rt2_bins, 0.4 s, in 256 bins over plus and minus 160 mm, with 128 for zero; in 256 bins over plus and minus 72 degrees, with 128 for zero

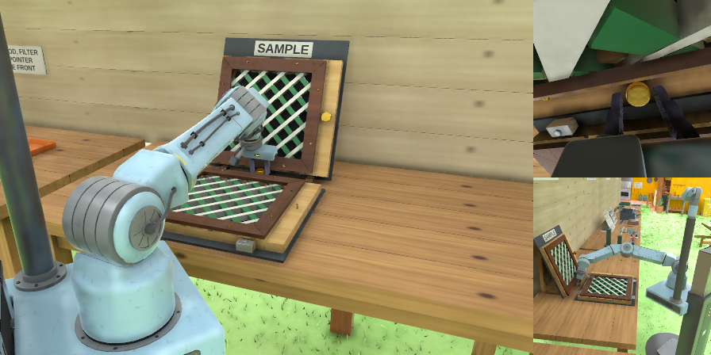R 576 546 33, 18 17 -97, 65 -76 -1, 40. Base. Camera -24 -606 524, 45 81 -37, 87 -49 0

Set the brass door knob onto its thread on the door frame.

0 129 127 126 128 128 128 255 128 128 128
